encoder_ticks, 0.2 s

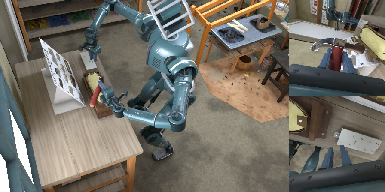R joints 106 61 -111 112 -85 82 20, 419 -277 117, -1 0 -100, 50 -87 0, 20. L joints 86 60 -95 104 3 37 170, 483 91 260, 17 -99 -4, -1 4 -100, 30. Torso joints 353. Base. Camera 763 1140 1476, -30 -57 -77, -91 40 7
3259,2737,788,3325,1085,2976,2273,20,3022,2732,965,3229,2079,2465,3979,30,353,0,0,2048

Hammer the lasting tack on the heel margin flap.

3229,2804,771,3317,1043,2954,2206,20,3021,2732,967,3229,2080,2465,3978,0,353,0,0,2048
